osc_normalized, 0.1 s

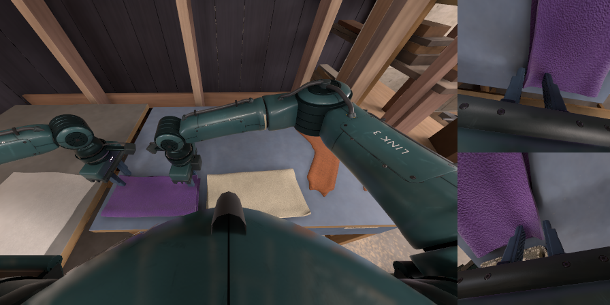R 364 121 807, 6 -2 -100, 100 -4 6, 30. L 365 344 808, 4 0 -100, -100 6 -4, 30. Base. Head 0 50. Camera 106 0 1245, 64 0 -77, 0 -100 0

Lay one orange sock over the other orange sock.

[0.072, -0.006, 0.035, 0.000, 0.000, 0.000, 0.24, 0.076, -0.006, 0.032, 0.000, 0.000, 0.000, 0.24, 0.000, 0.000, 0.000, 0.000, 0.000]
